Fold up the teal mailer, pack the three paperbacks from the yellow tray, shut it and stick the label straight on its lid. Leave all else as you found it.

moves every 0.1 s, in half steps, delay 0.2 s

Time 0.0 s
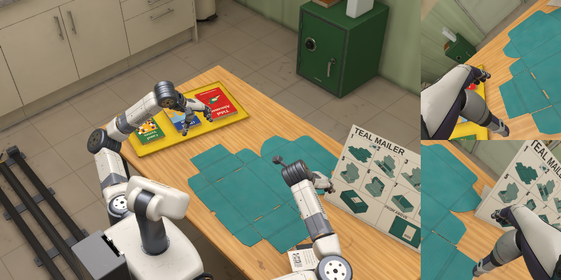C543 R567850545500600500578500563096t515488623i521606624m504606625r487607622l472604602e566825451 L470824614500600500422500437096t515512623i521394624m504394625r487393622l472396602e386827597

hold
R500496500 L500496500
R500488500e500488500 L500488500e500488500
R500476500e500474500 L500476500e500474500
R500462500e500462500 L500462500e498460499
R500452500e500454500 L500452500e500454500
R500442500e499448502 L500442500e506450502
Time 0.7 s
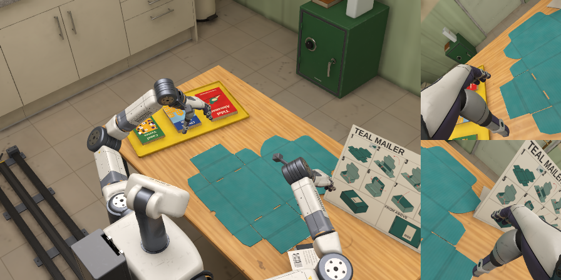C543 R567846545500600500578500563096t515488623i521606624m504606625r487607622l472604602e566823451 L470821614500600500422500437096t515512623i521394624m504394625r487393622l472396602e386824597

R500444500e499448502 L500446500e506452502
R500448500e500450500 L500448500e504452501
R500452500e500452500 L500452500e500452500
R500452500e500450500 L500450500e500450500
R500452500e500450500 L500452500e498450499
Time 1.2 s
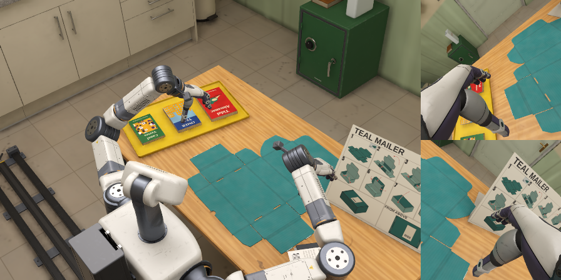C543 R567833545500600500578500563096t515488623i521606624m504606625r487607622l472604602e566811451 L470807614500600500422500437096t515512623i521394624m504394625r487393622l472396602e387812597

R500450500e500450500 L500450500e500450500
R500452500e500452500 L500452500e500452500
R500456500e500454500 L500454500e498454499
R500456500e500454500 L500456500e500454500
R500456500e500454500 L500456500e498454499
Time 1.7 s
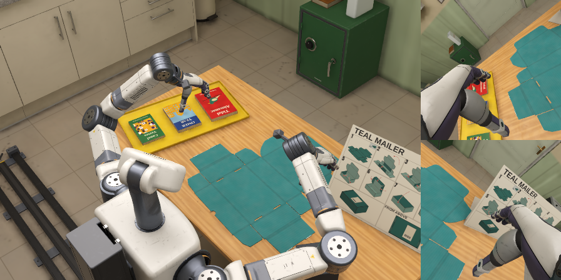C543 R567819545500600500578500563096t515488623i521606624m504606625r487607622l472604602e566796451 L470794614500600500422500437096t515512623i521394624m504394625r487393622l472396602e387798597

R500452500e500454500 L500454500e500454500
R500456500e500456500 L500454500e498454499
R500460500e500458500 L500460500e498456499
R500470500e501464498 L500470500e492460498
R500482500e501478498 L500482500e492474498
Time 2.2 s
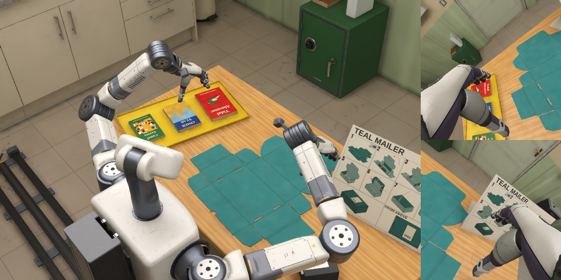C543 R567808545500600500578500563096t515488623i521606624m504606625r487607622l472604602e566785451 L470783614500600500422500437096t515512623i521394624m504394625r488393622l472396602e386786597

hold
hold
hold
hold
hold
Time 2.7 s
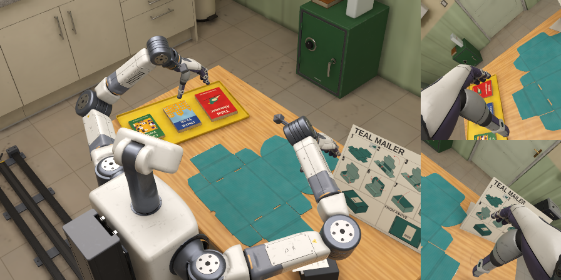C543 R567806545500600500578500563096t515488623i521606624m504606625r487607622l472604602e566782451 L470781614500600500422500437096t515512623i521394624m504394625r487393622l472396602e385783597

hold
B500509508
B500523522
B500536535
B501539538
B502532531
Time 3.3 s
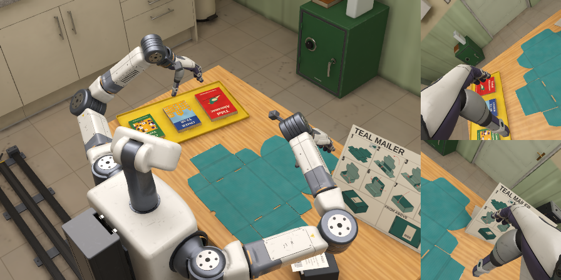C543 R561806553499600501575500566096t515488623i521606624m504606625r487607622l472604602e563782458 L461780618499600501425500434096t515512623i521394624m504394625r488393622l472396602e379783599

B502517516
hold
hold
R507500492
hold
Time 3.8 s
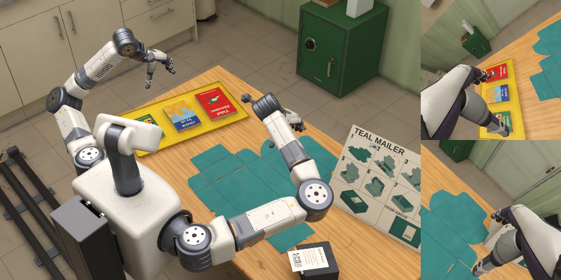C543 R546806573500600500570500571096t515488623i521606624m504606625r487607622l472604602e555782481 L441781631500600500430500429096t515512623i521394624m504394625r487393622l472396602e359783604

hold
hold
hold
hold
hold
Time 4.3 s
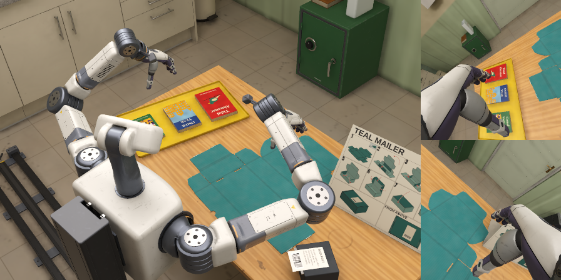C543 R545806573500600500570500571096t515488623i521606624m504606625r487607622l472604602e555782480 L441781631500600500430500429096t515512623i521394624m504394625r487393622l472396602e360783604

hold
hold
hold
R495504503503500505500
R487508508507498511500
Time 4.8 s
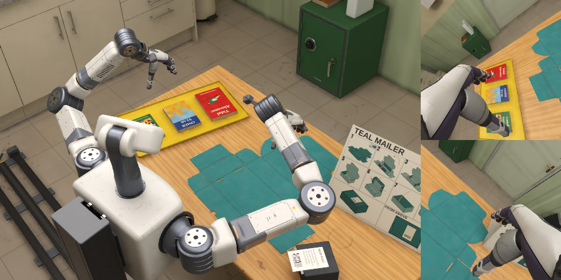C543 R546806573500600500570500571096t515488623i521606624m504606625r487607622l472604602e555782480 L442781631500600500430500429096t515512623i521394624m504394625r487393622l472396602e360783604

R475512513512498516500
R467514517514498521500e504516493
R458514520518498529500e505516491
R451514522520500536500e502522492
R440512523523500545500e504534489
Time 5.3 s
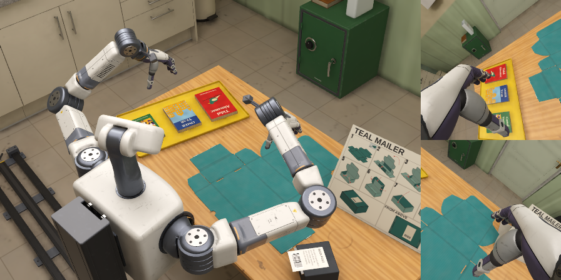C543 R540808576488599508569503572096t515488623i521606624m504606625r487607622l472604602e556785479 L442781630500600500430500429096t515512623i521394624m504394625r487393622l472396602e360783604

R431504524525500552500e502538488
R426498523529502560500e504540480
R424486522529504566500e502544480
R424478516529506574500e500552479
R427462511528508584500e500552475
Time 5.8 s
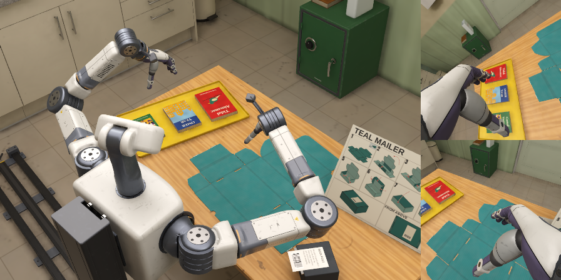C543 R520808583444577530565518574096t515488623i521606624m504606625r487607622l472604602e556795475 L442781630500600500430500429096t515512623i521394624m504394625r487393622l472396602e359783604

R436450505527510593500e499554470
R448436498525512598500e498552468
R465424491523512606500e494556465
R486416483521512612500e491560462
R514416477518512615500e490558459
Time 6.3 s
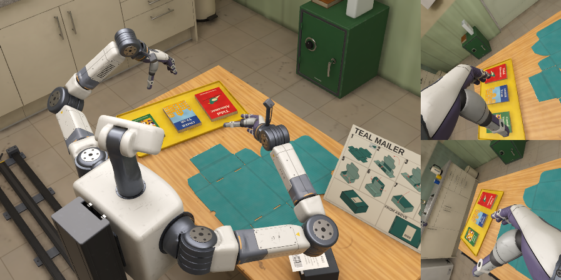C543 R504794585413515546548544576096t515488623i521606624m504606625r487607622l472604602e556805470 L442781630500600500430500429096t515512623i521394624m504394625r487393622l472396602e360783604

R539420468517512619500e489556457
R565426462516512622500e485556455
R587438456514510628500e483554455
R604452451514506635500e482548457
R618472447514502641500e482544459
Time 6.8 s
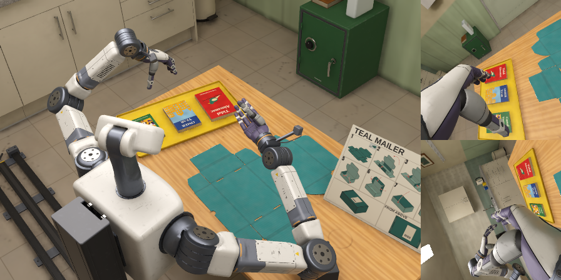C543 R514771578450430551500559581096t515488623i521606624m504606625r487607622l472604602e554818460 L442781630500600500430500429096t515512623i521394624m504394625r487393622l472396602e360783604

R623496451512496648500e480540462
R615522455510492648500e482534469
R600548463507490643500e485526474
R586576468506492640500e488522477
R567594473506496634500e488518479
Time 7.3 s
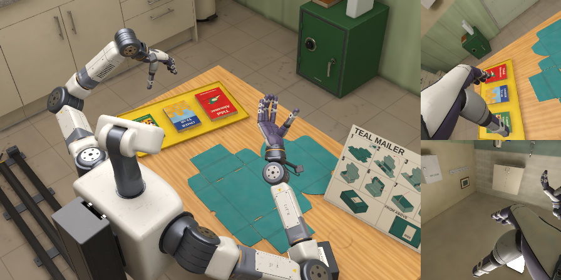C543 R549770565559433545445507583096t515488623i521606624m504606625r487607622l472604602e549829448 L442781630500600500430500429096t515512623i521394624m504394625r487393622l472396602e360783604

R549610471503500629500e487518481
R526620471499504621500e489516482
R506626466497506616500e490514480
R488624465493510609500e491512482
R473620458489512601500e491510482
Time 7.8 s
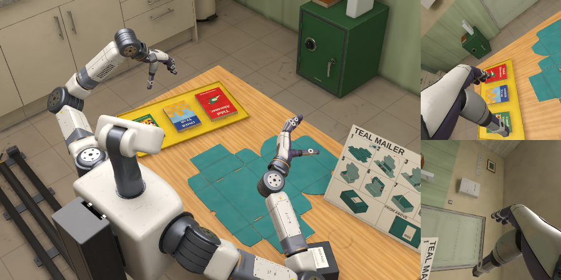C543 R561797558589513544465456583096t515488623i521606624m504606625r487607622l472604602e547832444 L442781630500600500430500429096t515512623i521394624m504394625r487393622l472396602e360783604

R460614454485514594500e491510482
R453602451483516585500e492508485
R447590450482518576500e493506487
R443580448479518567500e493506489
R443566448477516558500e495506490
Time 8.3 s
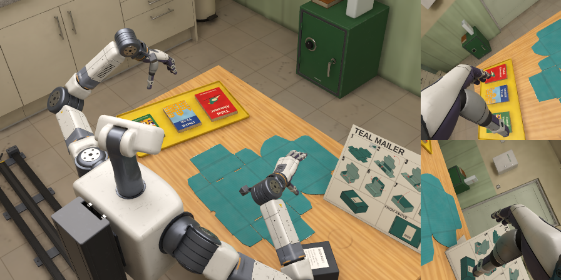C543 R551829547553579530515456589096t515488623i521606624m504606625r487607622l472604602e545835439 L442781630500600500430500429096t515512623i521394624m504394625r487393622l472396602e360783604

R445554449480514550500e495504490
R450546453480514544500e496504492
R457536457480512536500e495502494
R463528463483510528500e497502497
R472520470487508521500
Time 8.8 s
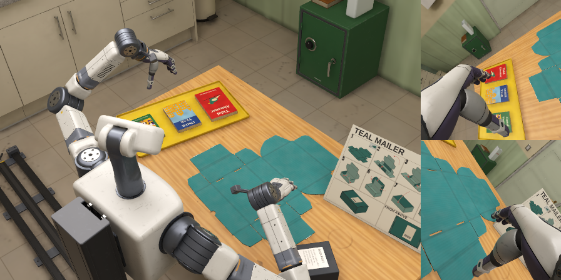C543 R535845532512599508542488590096t515488623i521606624m504606625r487607622l472604602e543837435 L442781630500600500430500429096t515512623i521394624m504394625r487393622l472396602e360783604

R479514479491506516500
R487508488493504510500
R494504494
hold
hold
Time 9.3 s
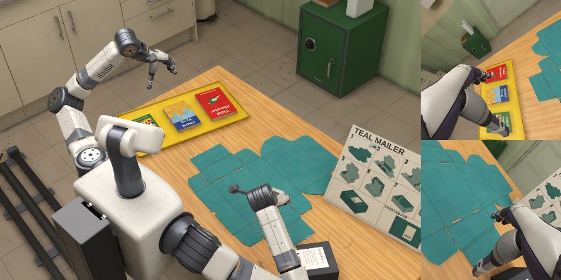C543 R530848527500600500547500588096t515488623i521606624m504606625r487607622l472604602e542837434 L442781630500600500430500429096t515512623i521394624m504394625r487393622l472396602e360783604

hold
Lt509495502i500496498m500499500
Lt540471500i502488494m500489498r500496499l500499500
Lt559440485i504472483m500473493r498485494l497496497
Lt548416465i505465474m500465486r497476489l493489491
Lt506412453i504471476m500470483r496474484l490483485
Lt482439464i502486486m500484488r497482487l491486487
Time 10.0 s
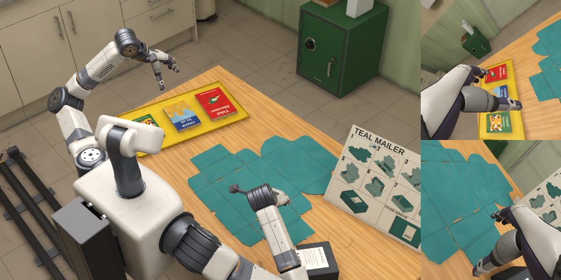C543 R530848527500600500547500588096t515488623i521606624m504606625r487607622l472604602e542837435 L442781630500600500430500429082t566473618i524378616m504374622r487384618l471395602e360783604

Lm500490491r498490491
Lt489491495i501497496m501494494r499491491l497496495
Lt494497499i501497496m501495495l498496496
Rt509505502i500504498m500501500
Rt540530500i502512494m500511498r500505499l500501500 Lm500499499r500499499l499496495
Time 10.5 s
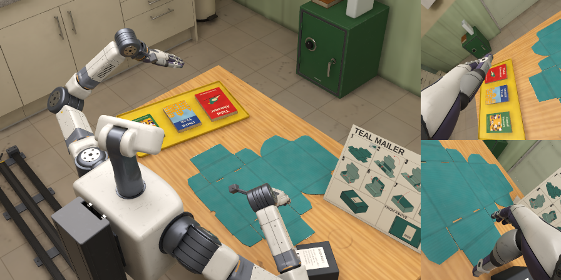C543 R530848527500600500547500588096t515488623i521606624m504606625r487607622l472604602e542837435 L442781630500600500430500429029t558398575i526359601m504348603r483357600l461382591e360783604

Rt559560485i504528483m500526493r498515494l497504497 Lt500499500
Rt548584465i505535474m500535486r497523488l493511491
Rt506587453i504529476m500530483r496526484l490517485
Rt482561464i502514486m500518488l491514487 Lt501500500
Rm501511489r498514488 Lt500500499
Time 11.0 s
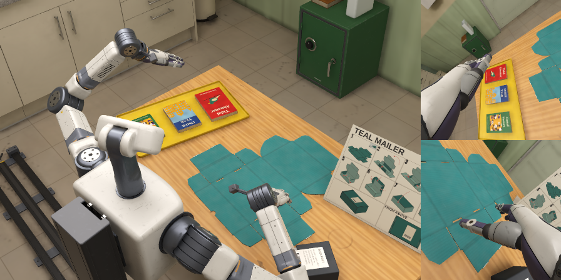C543 R530848527500600500547500588053t579572593i526638604m504642613r485630611l466612597e542837435 L442781630500600500430500429029t556396575i527359600m505347602r482355597l460377585e360783604

Rt488510495i501503496r499508492l497504495
Rt494503499i501503496 Lt497499500
R500504500t497501500l499504496 L504512495500502500500t494498501
R500508500t498501499l499505494 L510530488500504500500t498499501
R501516498t500501499l499504495 L518550483500506500500t501500500
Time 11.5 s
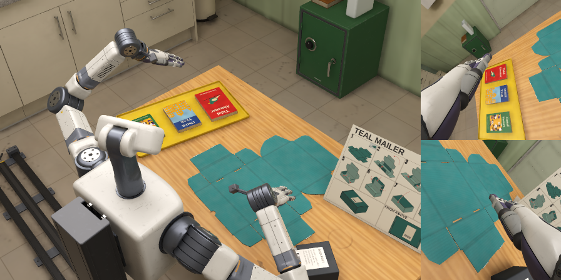C543 R530848527500600500547500588029t557603575i527641600m505653602r483644598l461618591e542837435 L442781630500600500430500429028t555396574i527359600m505347602r482355597l460377585e360783604

R501520498 L524564476500508500500
R501524498 L529578469500508500500
R503526499 L532588466500510500500t501500500
R503530499t499500500 L532596464500510500500
R501530498t500500501 L534596465500512500500t499500500
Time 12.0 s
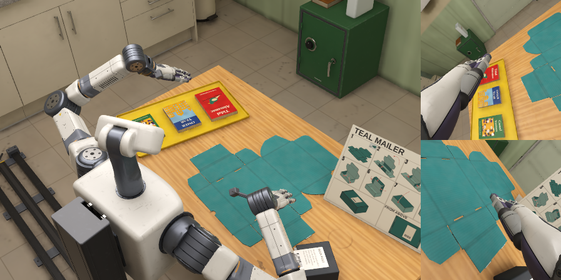C543 R530854526500600500547500588028t556604574i527641600m505653602r483644598l461621588e540839432 L448798624500600500425500434028t555396574i527359600m505347602r482355597l460377585e356787602

R501530498 L534596465498512499500t497499500
R501530498 L534594465499512497500
R500528500 L534594465501510498500t496499500
R501528498 L534594465500510500500t502501500e513522504
R502530501500498500500t498501500 L535596463500512500500e519524506
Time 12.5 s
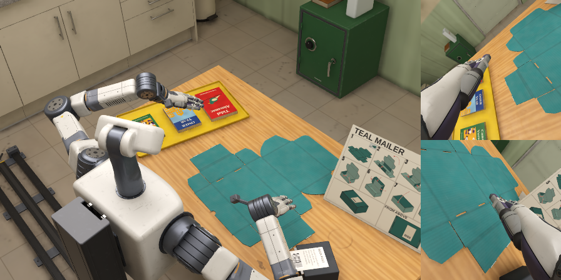C543 R530860526500600500547500588029t557603575i527641600m505653602r483644598l461621588e538840429 L456820616500600500419500441028t553395574i527359600m505347602r482355597l460377585e355791601

R503530499 L534596465500512500500t503501500
R500530500t499501500 L535598463501512498500
R500528500 L534594465501510498500
R500530500t501500500 L532594464500510500500
R500530500 L532596466500512500500
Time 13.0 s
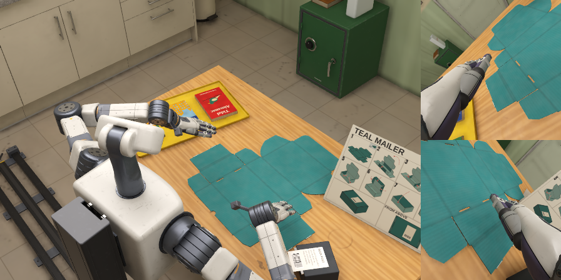C543 R530868526500600500547500589028t556604575i527641600m505653602r483644598l461621588e536841426 L465844607500600500414500449029t556396574i527359600m505347602r482355597l460377585e360799603

R500528500 L528594471500510500500
R500524500 L521586479500506500500
R500522500t498501500 L512578487500504500500
R500518500 L504568493e506522495
R500514500 L501554498
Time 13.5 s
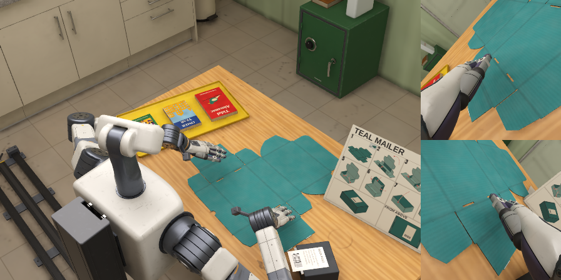C543 R531875526500600500547500589028t557603574i527641600m505653602r483644598l461621588e534843424 L471867600499600500410499456029t556396574i527359600m505347602r482355597l460377585e367810603

R500510500t501500500 L500540500
R500508500 L500524500
hold
Rt499500500
Rt498501500
